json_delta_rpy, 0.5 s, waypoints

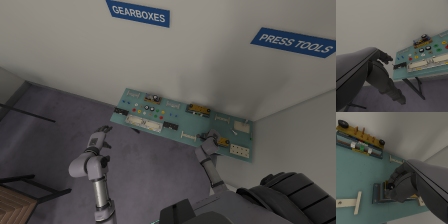R 244 -341 83, 1 2 -100, 44 -90 -1, 19, tips 17 31 124, 22 64 124, 5 66 125, -12 43 56, -28 40 51. L 436 277 232, 21 -9 -97, -94 24 -23, 96, tips 15 12 123, 26 -105 124, 5 -106 125, -16 -106 122, -40 -102 103. Base. Camera 213 -19 933, 34 -12 -93, -35 -94 0

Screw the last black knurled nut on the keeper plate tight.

{"right": {"position": {"x": -1.8, "y": -1.8, "z": -0.3}, "rotation": {"roll": -0.7, "pitch": 0.8, "yaw": -7.7}, "grip": 0.04, "thumb": {"thumb_x": 0.5, "thumb_y": 4.5, "thumb_z": -1.1}, "index": {"index_x": -0.1, "index_y": -2.0, "index_z": -0.8}, "middle": {"middle_x": 0.0, "middle_y": -2.7, "middle_z": -0.9}, "ring": {"ring_x": 0.2, "ring_y": -0.1, "ring_z": 0.0}, "little": {"little_x": 0.3, "little_y": 0.0, "little_z": 0.0}}, "left": {"position": {"x": -0.6, "y": -1.1, "z": -0.5}, "rotation": {"roll": -0.1, "pitch": 0.1, "yaw": 0.0}}, "base": {"forward": 0.1, "left": 0.0, "turn_left": 0.0}}
